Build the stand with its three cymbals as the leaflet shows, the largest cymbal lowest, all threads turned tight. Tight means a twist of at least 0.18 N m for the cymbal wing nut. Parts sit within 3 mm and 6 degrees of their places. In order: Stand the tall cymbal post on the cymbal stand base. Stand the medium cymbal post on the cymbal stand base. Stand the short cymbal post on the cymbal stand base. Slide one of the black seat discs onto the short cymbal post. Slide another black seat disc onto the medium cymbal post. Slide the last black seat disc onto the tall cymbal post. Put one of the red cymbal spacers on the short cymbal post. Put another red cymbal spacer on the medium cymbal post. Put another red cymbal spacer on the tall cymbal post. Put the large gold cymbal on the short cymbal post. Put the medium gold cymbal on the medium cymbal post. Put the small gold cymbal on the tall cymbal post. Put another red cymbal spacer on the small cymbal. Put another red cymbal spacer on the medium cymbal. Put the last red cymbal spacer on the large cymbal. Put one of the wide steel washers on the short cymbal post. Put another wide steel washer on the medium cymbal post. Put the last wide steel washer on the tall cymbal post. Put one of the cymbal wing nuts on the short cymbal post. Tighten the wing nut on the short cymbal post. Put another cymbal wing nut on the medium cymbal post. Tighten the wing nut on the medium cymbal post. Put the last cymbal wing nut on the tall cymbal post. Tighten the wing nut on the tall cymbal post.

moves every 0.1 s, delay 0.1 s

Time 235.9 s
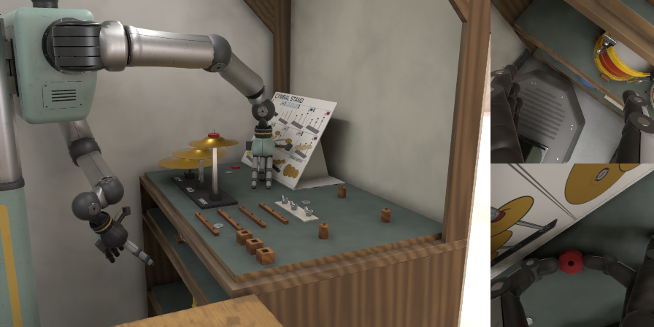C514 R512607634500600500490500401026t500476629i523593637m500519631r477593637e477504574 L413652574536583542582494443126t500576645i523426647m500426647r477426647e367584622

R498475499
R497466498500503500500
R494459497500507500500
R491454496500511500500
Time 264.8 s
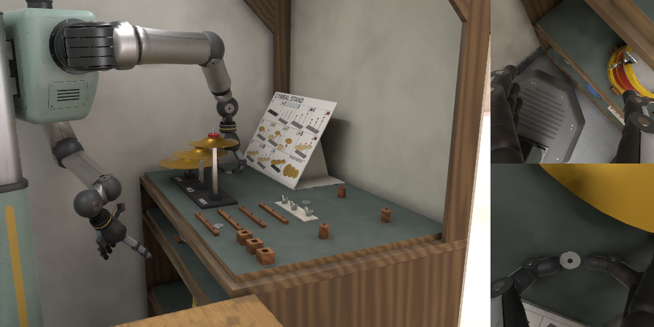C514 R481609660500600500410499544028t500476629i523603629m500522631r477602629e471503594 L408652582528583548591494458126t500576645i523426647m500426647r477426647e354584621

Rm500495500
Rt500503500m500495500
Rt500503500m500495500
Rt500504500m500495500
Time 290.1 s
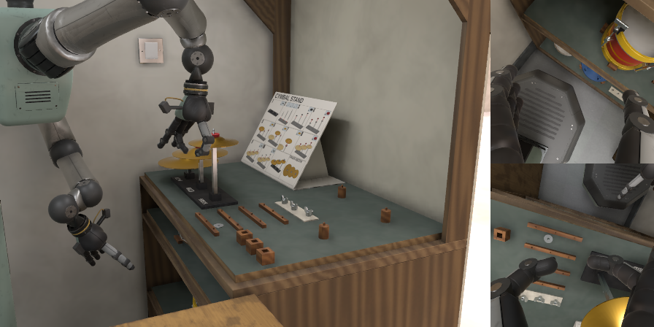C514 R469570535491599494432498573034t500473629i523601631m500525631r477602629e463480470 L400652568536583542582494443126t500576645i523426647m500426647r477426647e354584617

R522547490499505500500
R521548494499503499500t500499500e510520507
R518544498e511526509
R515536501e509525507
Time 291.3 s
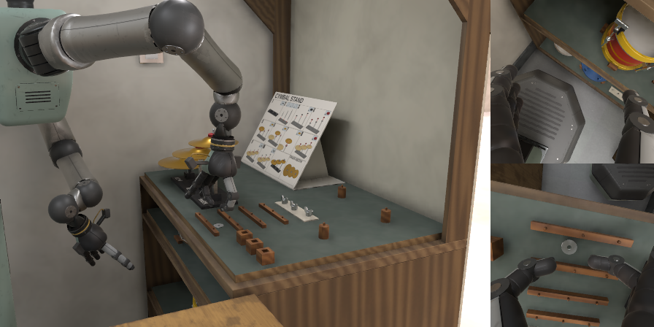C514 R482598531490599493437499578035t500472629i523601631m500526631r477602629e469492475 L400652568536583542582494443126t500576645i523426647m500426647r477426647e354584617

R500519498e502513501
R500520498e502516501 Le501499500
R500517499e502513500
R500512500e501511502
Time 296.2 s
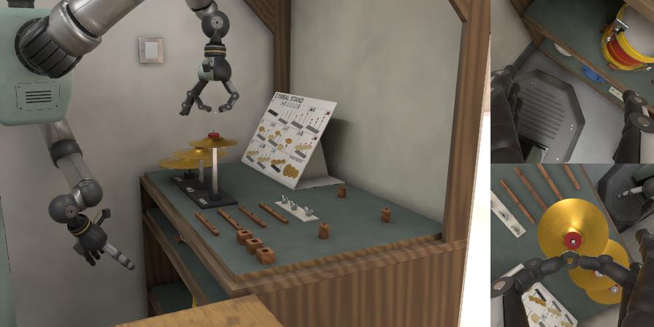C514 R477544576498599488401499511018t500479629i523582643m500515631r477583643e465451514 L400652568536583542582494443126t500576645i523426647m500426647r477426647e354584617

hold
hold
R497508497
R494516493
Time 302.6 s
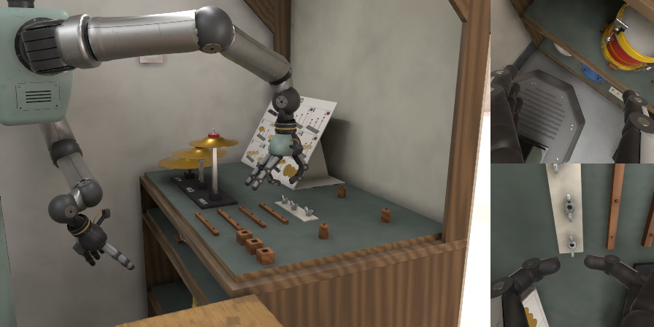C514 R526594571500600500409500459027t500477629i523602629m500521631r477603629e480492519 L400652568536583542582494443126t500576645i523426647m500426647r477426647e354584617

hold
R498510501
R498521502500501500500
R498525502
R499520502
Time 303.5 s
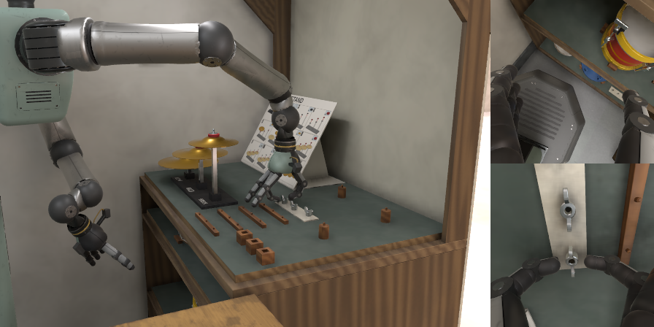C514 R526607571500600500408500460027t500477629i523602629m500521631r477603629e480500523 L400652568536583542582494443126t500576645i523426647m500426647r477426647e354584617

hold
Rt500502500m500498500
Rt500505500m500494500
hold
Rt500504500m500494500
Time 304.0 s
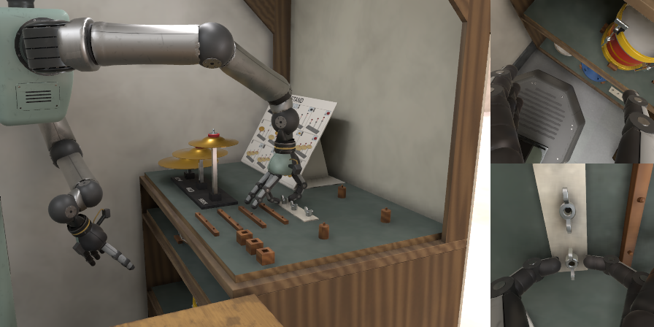C514 R526607572500600500408500460021t500479629i523602629m500518631r477603629e480500523 L400652568536583542582494443126t500576645i523426647m500426647r477426647e354584617

Rt500503500m500494499
Rt500503500m500494500
Rt500503500m500495500
Rt500500499m500497498
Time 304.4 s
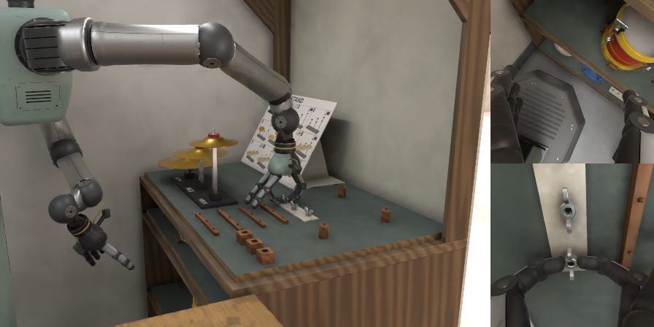C514 R526607572500600500408500460012t500482630i523602629m500512631r477603629e480500523 L400652568536583542582494443126t500576645i523426647m500426647r477426647e354584617

Rt500504497i500496503m500493495r500495504
Rt500507495i500494505m500488492r500494505
Rt500508495i500494505m500488492r500494505
Rt500509496i500494505m500487493r500494505
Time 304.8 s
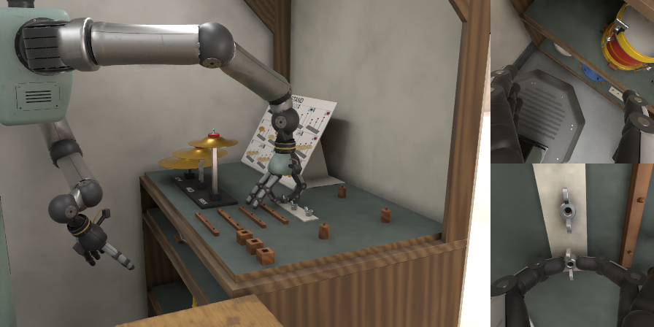C514 R526607572500600500408500460010t500483628i523598632m500511630r477598633e480500523 L400652568536583542582494443126t500576645i523426647m500426647r477426647e354584617

Ri500494505r500494505
Ri500493504r500493505
Ri500493504m500486492r500493504
R499498500t500506497i500493504m500489494r500494504
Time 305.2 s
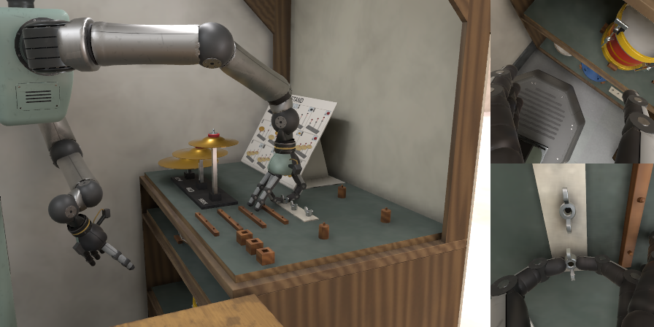C514 R526607572500600500408500460009t500484628i523590638m500511630r477591638e480500523 L400652568536583542582494443126t500576645i523426647m500426647r477426647e354584617

R499491500t500504498i500493504m500491496r500493504
R501482501t500505498i500493504m500490495r500493504
R509475502t500504499i500493503m500492496
R520472503t500503499i500494503m500493497r500496502
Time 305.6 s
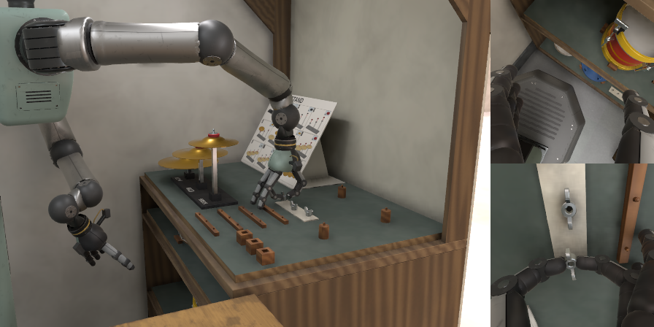C514 R527602572500600500408500460009t500484628i523583643m500511630r477583643e480497523 L400652568536583542582494443126t500576645i523426647m500426647r477426647e354584617

R531470504499501500500
R536469505r500497501
R532473505m500492496
R525479504m500493496r500498501e489512546
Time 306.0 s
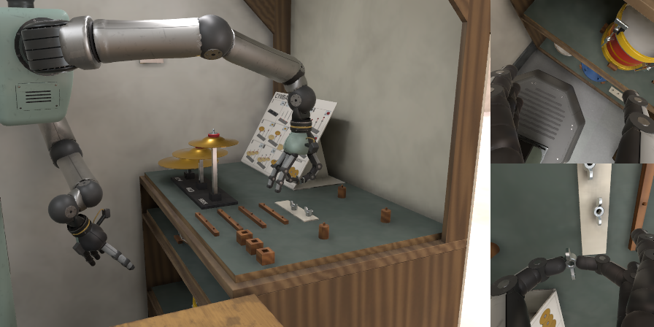C514 R540590574499600500408500461010t500484629i523578645m500511631r477580644e477497539 L400652569536583542582494443126t500576645i523426647m500426647r477426647e354584617

R512487503m500492495r500498501e492509528
Rm500493496e498505511
hold
hold
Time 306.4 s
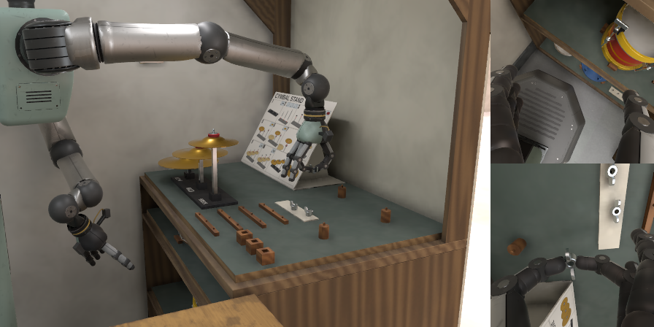C514 R545586575500600500408500461010t500484629i523578645m500511631r477578645e476499546 L400652568536583542582494443126t500576645i523426647m500426647r477426647e354584617

R498499500
hold
R498497500 L499498501
R498492499e500496501 L499493500e501493501
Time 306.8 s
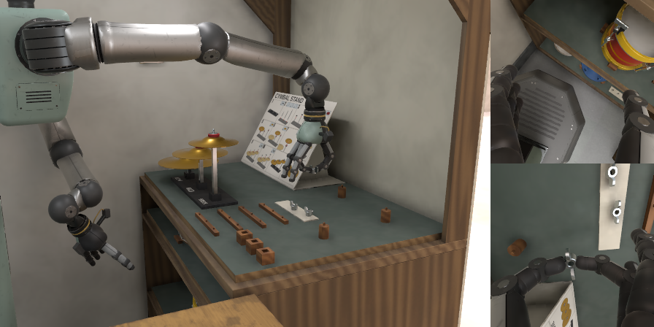C514 R546586575500600500408500461010t500484629i523578645m500511631r477578645e475499546 L400652569536583542582494443126t500576645i523426647m500426647r477426647e354584617

R497484499e500488501 L499485500e502484500
R497477499e500482501 L499478500e501478500
R497474500e499479502 L498474500e498479500
R497473500e499478502 L499474500e496480500
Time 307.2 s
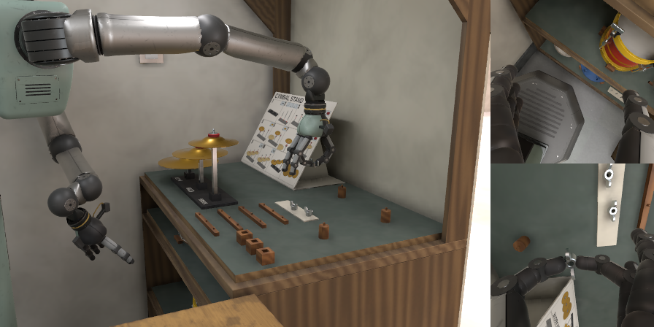C514 R546579575500600500408500461010t500484629i523578645m500511631r477578645e476490546 L400645568536583542582494443126t500576645i523426647m500426647r477426647e353576617

R497475500e499480502 L499476500e499480500
R497478499e499483502 L499479500e501479501
R498479500e499483502 L499480500e502479500
R497480500e499483502 L499480500e502479500
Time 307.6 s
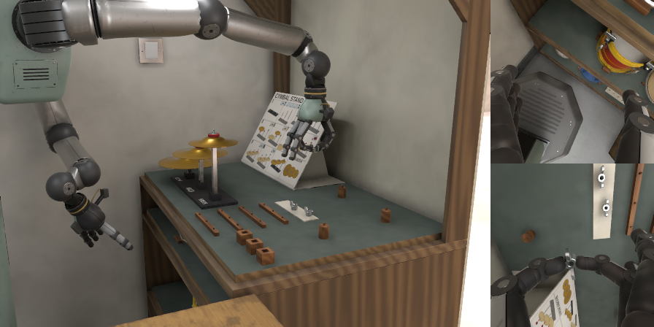C514 R546569575500600500408500461010t500484629i523578645m500511631r477578645e476481546 L400635568536583542582494443126t500576645i523426647m500426647r477426647e352568617

R497479500e499483502 L499480500e501479500
R497478499e499482502 L499479500e501479500
R497478500e499483502 L498479500e501479500
R497480500e499484502 L499481500e503478501
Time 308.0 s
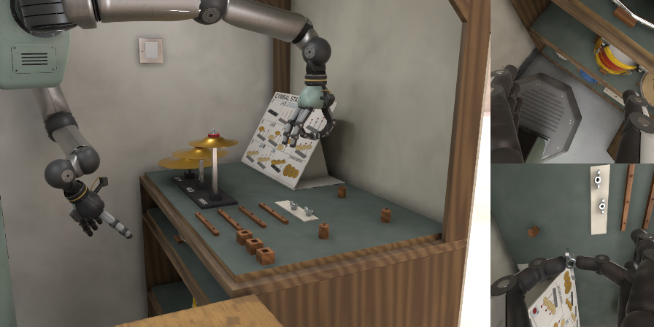C514 R546560575500600500408500461010t500484629i523578645m500511631r477578645e476472546 L400626568536583542582494443126t500576645i523426647m500426647r477426647e352559617

R497486500e499488503 L499487501e508478501
R497493500e499495503 L499493501e506487500
Re498501503
hold
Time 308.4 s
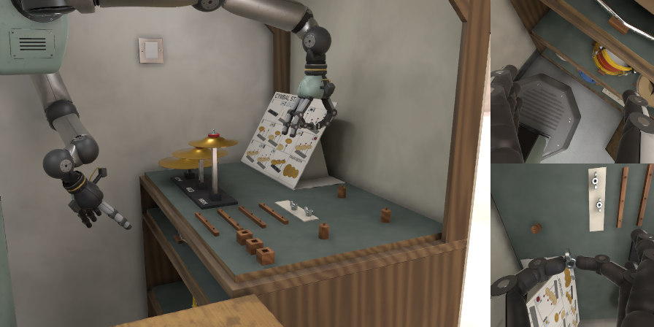C514 R546556575500600500408500461010t500484629i523578645m500511631r477578645e475468546 L400622569536583542582494443126t500576645i523426647m500426647r477426647e354553617

L499499500
hold
R497498499
B494502506
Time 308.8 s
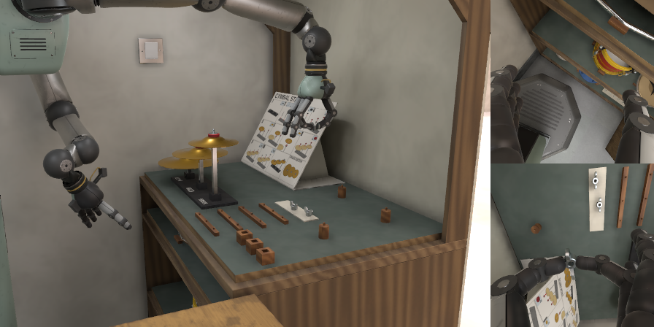C514 R546556575500600500408500461010t500484629i523578645m500511631r477578645e475468546 L400622568536583542582494443126t500576645i523426647m500426647r477426647e354553617

B482506518
B468510531
B457513542
B447515551
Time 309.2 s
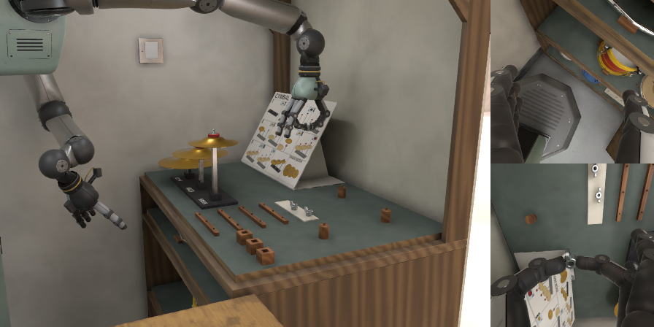C514 R536556585499600500411499455010t500484629i523578645m500511631r477578645e464467552 L390622569533583545585494448126t500576645i523426647m500426647r477426647e336553613

B442516557
B442516557
B444516556
B450514549
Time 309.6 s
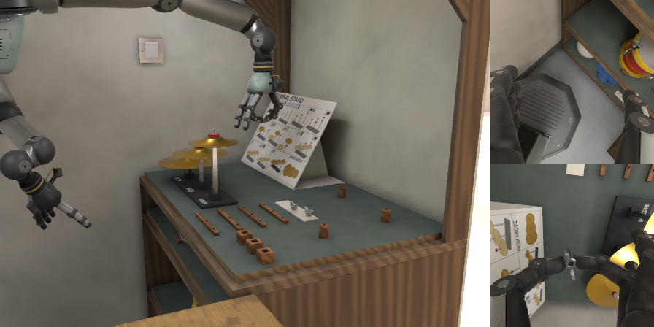C514 R503555607500600500419500441010t500484629i523578645m500511631r477578645e438468564 L362622567526583550593493463126t500576645i523426647m500426647r477426647e303553602

B460512541
B470509531
B484505517
hold
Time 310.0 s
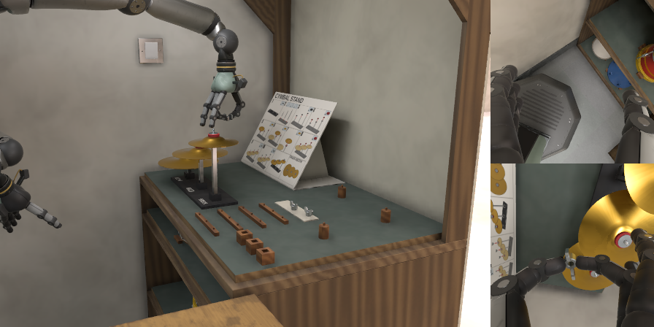C514 R480555619500600500427500432010t500484629i523578645m500511631r477578645e424469569 L345622564520583552596493474126t500576645i523426647m500426647r477426647e286553594

hold
hold
hold
hold
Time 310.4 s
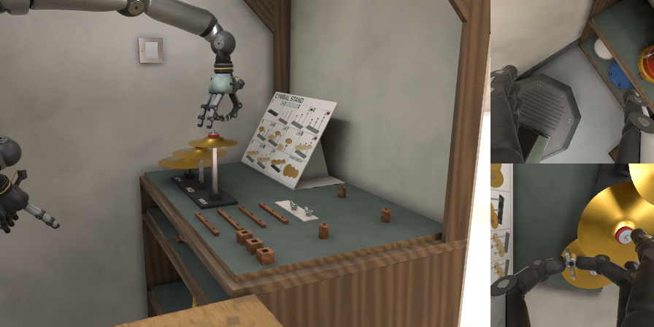C514 R481557620500600499427499432010t500484629i523578645m500511631r477578645e424468569 L346622565519583552596494474126t500576645i523426647m500426647r477426647e286553594

hold
hold
hold
hold
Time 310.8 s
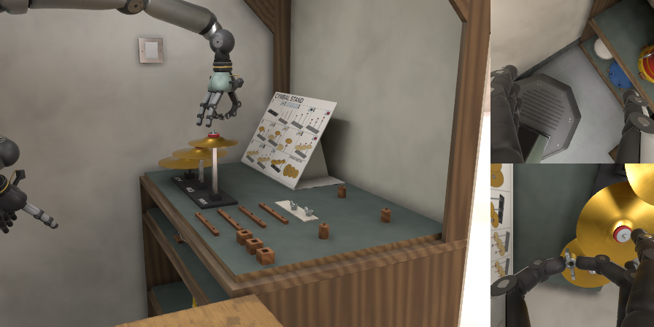C514 R480555619500600500427500432010t500484629i523578645m500511631r477578645e424468569 L345622564520583552596494474126t500576645i523426647m500426647r477426647e286553594

hold
R484505505500502500500
R471512512500503500500
R462518517500504500500
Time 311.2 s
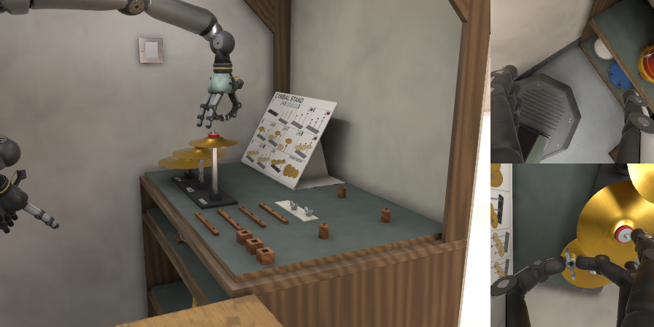C514 R477558622500600500425500433010t500484629i523578645m500511631r477578645e425468568 L345622564520583552596494474126t500576645i523426647m500426647r477426647e286553594

R459520519500505500500
R457521520500505500500
R458521520501505500500
R466516516501504500500
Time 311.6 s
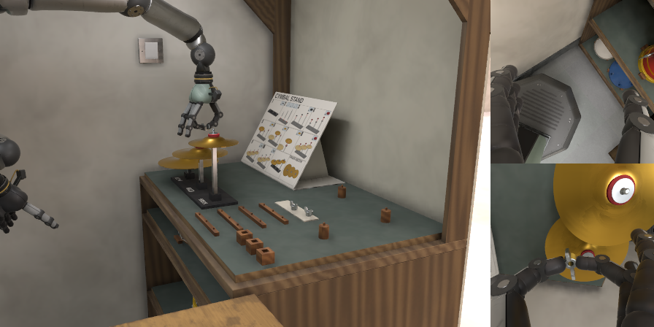C514 R460567630500600500421499439010t500484629i523578645m500511631r477578645e425471568 L345622564520583552596494474126t500576645i523426647m500426647r477426647e286553594

R474512511500503500500
R485506505
hold
hold
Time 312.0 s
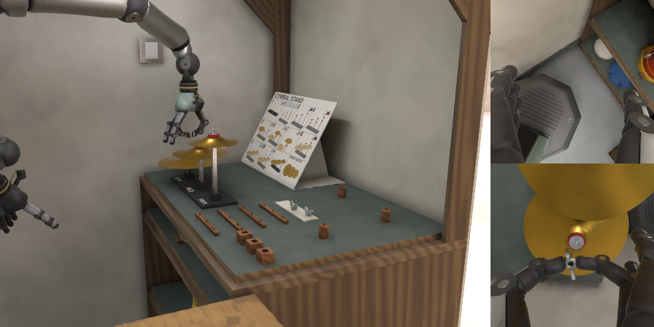C514 R451572634500600500419500442010t500484629i523578645m500511631r477578645e423473570 L345622564520583552596494474126t500576645i523426647m500426647r477426647e286553594

hold
hold
hold
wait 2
R496506497
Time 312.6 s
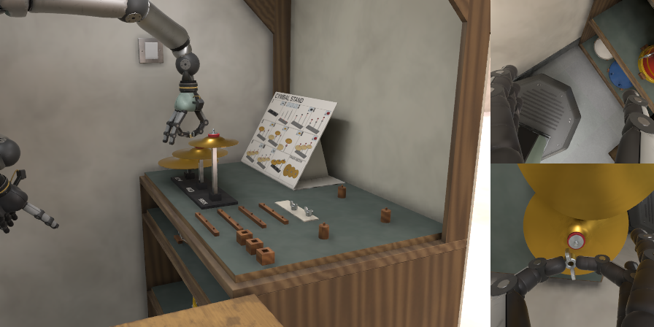C514 R451571634500600500419500442010t500484629i523578645m500511631r477578645e423473570 L345622564520583552596494474126t500576645i523426647m500426647r477426647e286553594

R495515495
R494518495
R495515497
R495512500
